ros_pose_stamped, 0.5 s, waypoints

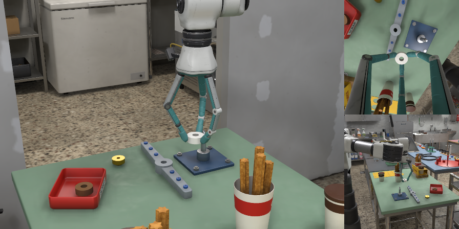R 467 -36 107, 1 1 -100, -100 8 -1, 31, tips 0 -22 199, 19 11 199, -18 11 199. Base. Camera 784 868 522, -26 -90 -36, -96 28 -1
pose: {position: {x: 0.4668, y: -0.0363, z: 0.1071}, orientation: {x: -0.680, y: 0.733, z: 0.000, w: 0.007}}
gripper: {position: 0.0310}
thumb: {thumb_x: 0.0000, thumb_y: -0.0220, thumb_z: 0.1991}
index: {index_x: 0.0193, index_y: 0.0112, index_z: 0.1991}
middle: {middle_x: -0.0182, middle_y: 0.0112, middle_z: 0.1993}
base: {forward: 0.0000, left: 0.0000, turn_left: 0.000}

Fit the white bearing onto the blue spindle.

pose: {position: {x: 0.4203, y: -0.1100, z: 0.1089}, orientation: {x: -0.680, y: 0.733, z: 0.001, w: 0.003}}
gripper: {position: 0.0165}
thumb: {thumb_x: 0.0000, thumb_y: -0.0109, thumb_z: 0.1963}
index: {index_x: 0.0063, index_y: 0.0022, index_z: 0.1951}
middle: {middle_x: -0.0044, middle_y: 0.0026, middle_z: 0.1947}
base: {forward: 0.0000, left: 0.0001, turn_left: 0.000}
